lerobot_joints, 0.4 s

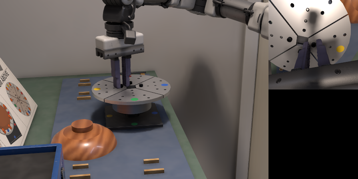R joints 57 96 -78 113 -80 98 -68, 684 -2 109, 0 1 -100, 82 57 0, 15. Torso joints 571. Camera 589 959 446, 6 -94 -35, -100 -6 -3
{"j1.pos": 57.4, "j2.pos": 95.8, "j3.pos": -78.3, "j4.pos": 113.3, "j5.pos": -79.8, "j6.pos": 98.1, "j7.pos": -67.7, "grip.pos": 14, "t1.pos": 570.8}

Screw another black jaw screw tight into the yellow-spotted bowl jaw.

{"j1.pos": 57.2, "j2.pos": 95.6, "j3.pos": -78.2, "j4.pos": 113.2, "j5.pos": -79.8, "j6.pos": 98.5, "j7.pos": -122.9, "grip.pos": 14, "t1.pos": 572.1}
